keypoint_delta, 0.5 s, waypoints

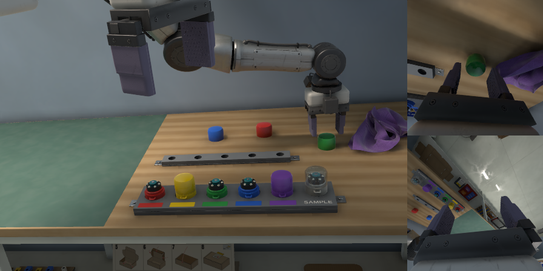R -49 118 454, 0 100 0, -59 0 -81, 94. L 256 449 978, 0 100 0, 100 0 -1, 54. Base. Camera 500, -5 41 91, 99 11 0

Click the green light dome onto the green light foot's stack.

R500500500 L502529501500500500500500500
